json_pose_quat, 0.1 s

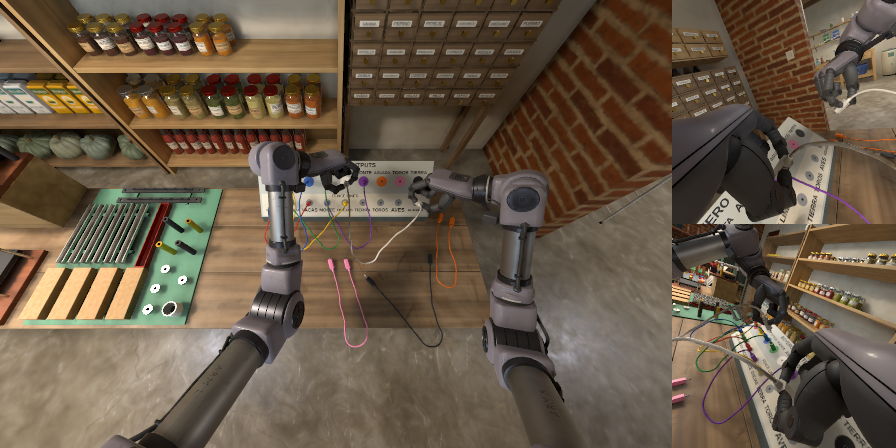R 544 -215 1029, 0 42 -91, 62 71 33, 2, tips 14 34 108, 22 58 109, 5 45 62, -12 43 55, -28 40 50. L 596 -32 1040, -9 -48 -87, -57 75 -35, 2, tips 15 -34 109, 22 -57 110, 5 -45 62, -12 -43 55, -28 -40 51. Base. Head 0 63. Camera 223 0 1538, 45 0 -89, 0 -100 0
{"right": {"position": [0.544, -0.215, 1.029], "rotation": [0.072, -0.320, -0.922, -0.205], "gripper": 0.002, "thumb": [0.014, 0.034, 0.108], "index": [0.022, 0.058, 0.109], "middle": [0.005, 0.045, 0.062], "ring": [-0.012, 0.043, 0.055], "little": [-0.028, 0.040, 0.050]}, "left": {"position": [0.596, -0.032, 1.040], "rotation": [0.116, 0.280, -0.927, 0.222], "gripper": 0.002, "thumb": [0.015, -0.034, 0.109], "index": [0.022, -0.057, 0.110], "middle": [0.005, -0.045, 0.062], "ring": [-0.012, -0.043, 0.055], "little": [-0.028, -0.040, 0.051]}, "base": [0.000, 0.000, 0.000], "head": [-0.001, 1.099]}

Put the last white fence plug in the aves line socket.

{"right": {"position": [0.546, -0.215, 1.023], "rotation": [0.075, -0.320, -0.922, -0.207], "gripper": 0.000, "thumb": [0.017, 0.043, 0.103], "index": [0.021, 0.052, 0.106], "middle": [0.005, 0.045, 0.063], "ring": [-0.012, 0.043, 0.056], "little": [-0.027, 0.039, 0.051]}, "left": {"position": [0.599, -0.032, 1.036], "rotation": [0.115, 0.282, -0.926, 0.222], "gripper": 0.000, "thumb": [0.018, -0.044, 0.105], "index": [0.021, -0.048, 0.105], "little": [-0.027, -0.040, 0.051]}}
